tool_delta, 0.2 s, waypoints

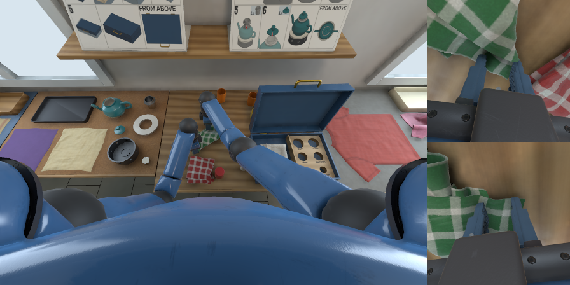R -30 773 506, 0 100 0, 0 0 100, 33. L -105 772 356, 0 100 0, 35 0 -94, 34. Base. Head 0 63. Camera 788, 0 89 45, 100 0 0

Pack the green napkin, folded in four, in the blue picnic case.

R500500502 L500500502500500500500 B500500500
